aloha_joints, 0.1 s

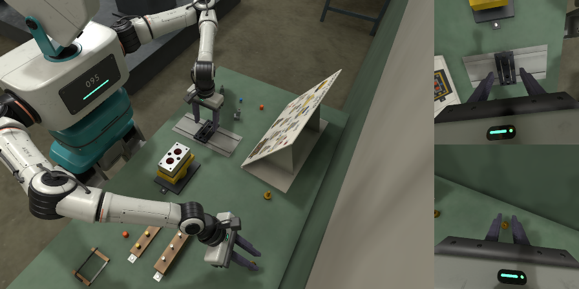R joints 95 14 -122 52 -89 31 32, 771 -121 72, 65 18 -74, 26 -96 0, 28. L joints 102 60 -109 123 -89 80 -28, 374 251 64, 0 0 -100, -100 0 0, 74. Torso joints 372. Base. Camera 781 -351 882, -31 52 -80, 86 52 1
[1.783, 1.053, -1.899, 2.148, -1.558, 1.396, -0.490, 0.58, 1.656, 0.253, -2.125, 0.912, -1.547, 0.533, 0.560, 0.22, 0.372, 0.000, 0.000, 0.000]

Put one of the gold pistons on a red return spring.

[1.781, 1.055, -1.901, 2.153, -1.567, 1.391, -0.487, 0.58, 1.656, 0.252, -2.125, 0.911, -1.547, 0.533, 0.559, 0.22, 0.372, 0.000, 0.000, 0.000]
